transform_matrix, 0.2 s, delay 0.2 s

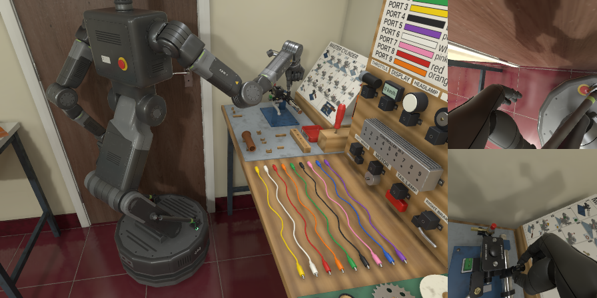R 543 -436 982, 0 -1 -100, 99 17 -1, 2, tips 17 34 124, 17 58 125, 6 45 63, -10 43 56, -22 42 51. L -70 257 531, -11 -55 -83, 5 -84 54, 96, tips 15 12 123, 21 -106 124, 4 -106 125, -13 -107 122, -28 -104 102. Base. Camera -740 -973 1484, 68 50 -54, 59 -81 0
right matrix: -0.170 0.985 -0.004 0.543 0.985 0.170 -0.006 -0.436 -0.005 -0.005 -1.000 0.982; gripper: 0.002; thumb: 0.017 0.034 0.124; index: 0.017 0.058 0.125; middle: 0.006 0.045 0.063; ring: -0.010 0.043 0.056; little: -0.022 0.042 0.051
left matrix: 0.993 0.052 -0.108 -0.070 -0.016 -0.837 -0.547 0.257 -0.119 0.544 -0.830 0.531; gripper: 0.096; thumb: 0.015 0.012 0.123; index: 0.021 -0.106 0.124; middle: 0.004 -0.106 0.125; ring: -0.013 -0.107 0.122; little: -0.028 -0.104 0.102
base: 0.000 0.000 0.000

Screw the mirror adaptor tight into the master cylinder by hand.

right matrix: -0.170 0.985 -0.005 0.543 0.985 0.170 -0.006 -0.436 -0.005 -0.005 -1.000 0.979; gripper: 0.000; thumb: 0.019 0.051 0.118; index: 0.019 0.042 0.119; ring: -0.010 0.043 0.055
left matrix: 0.993 0.052 -0.108 -0.070 -0.016 -0.837 -0.547 0.257 -0.118 0.545 -0.830 0.531
